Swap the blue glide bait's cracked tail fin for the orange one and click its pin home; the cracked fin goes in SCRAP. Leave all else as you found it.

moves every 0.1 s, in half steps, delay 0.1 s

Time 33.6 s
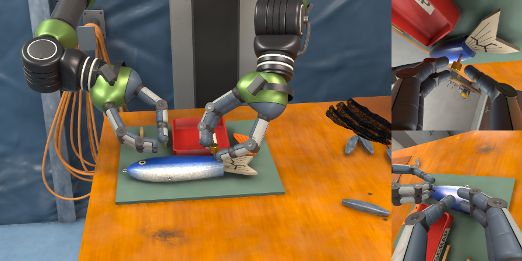C528 R481614456561556444421539453003t500489645i512509647m488510647e446547554 L506616452431568475560534427023t500521645i512479647m488483646e558553560

hold
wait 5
L504494504t500509500i500491499m500491500
L509490505t500512500i500488499m500487500
L515484508i500489500
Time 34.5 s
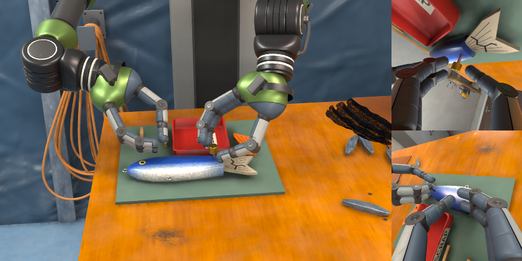C528 R481614456561556444421539453003t500489645i512509647m488510647e446547554 L506616452431568475559534427029t500524645i512478647m488478646e558553560

L519478510
L523478509502504496500t500502500
L523480505505510489500
L521488504508520479500
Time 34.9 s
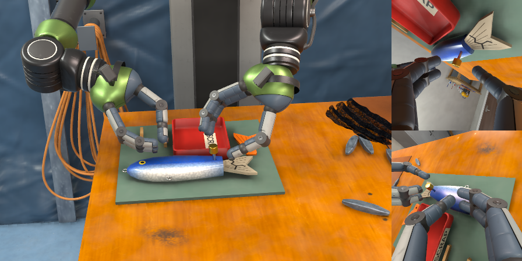C528 R481614456561556444421539453003t500489645i512509647m488510647e446547554 L509613454432569476559533427049t500533645i512467647m488467646e559553562

L518494502511528471500
L516500500510532465500
L514502500509534461500
L510502501505536459500
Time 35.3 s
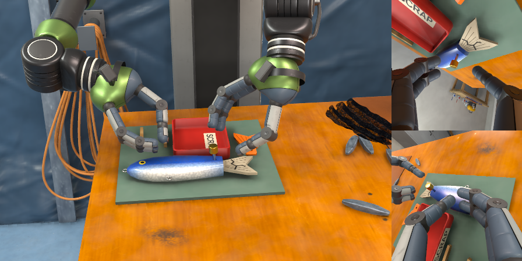C528 R481614456561556444421539453003t500489645i512509647m488510647e446547554 L513612454440580489553529420049t500534645i512467647m488467646e558552558

L508500501503536459500
R506498501 L508502501501536458500
R514498498 L508504501499534458500
R530500495 L508504501495534458500
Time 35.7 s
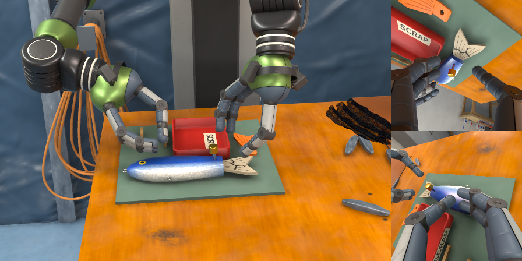C528 R481614456561556444421539453003t500489645i512509647m488510647e446547554 L515613454461592502541519411049t500534645i512467647m488467646e555551552

R543502493 L508506501493534461500
R551502490 L508508503491534461500
R553502490 L508508503490532465500
R543502493 L508506503491526473500
